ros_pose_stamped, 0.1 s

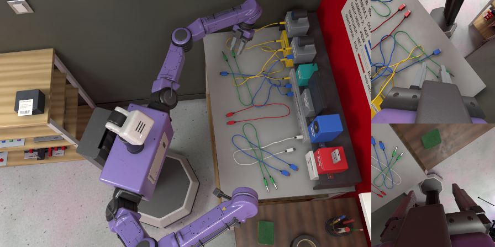R 489 -113 307, 0 0 -100, 0 -100 0, 94. L 295 643 141, -14 -49 -86, -91 41 -9, 33. Base. Camera 423 -269 1528, -17 32 -93, 95 31 -7
right_pose: {position: {x: 0.4891, y: -0.1135, z: 0.3067}, orientation: {x: 1.000, y: -0.001, z: 0.000, w: 0.000}}
right_gripper: {position: 0.0940}
left_pose: {position: {x: 0.2949, y: 0.6432, z: 0.1410}, orientation: {x: 0.514, y: -0.816, z: 0.177, w: 0.196}}
left_gripper: {position: 0.0328}
base: {forward: 0.0000, left: 0.0000, turn_left: 0.000}

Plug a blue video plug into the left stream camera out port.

right_pose: {position: {x: 0.4893, y: -0.1139, z: 0.3066}, orientation: {x: 1.000, y: -0.001, z: 0.000, w: 0.000}}
left_pose: {position: {x: 0.2811, y: 0.6175, z: 0.1349}, orientation: {x: 0.372, y: -0.893, z: 0.124, w: 0.220}}
base: {forward: 0.0001, left: 0.0000, turn_left: 0.000}
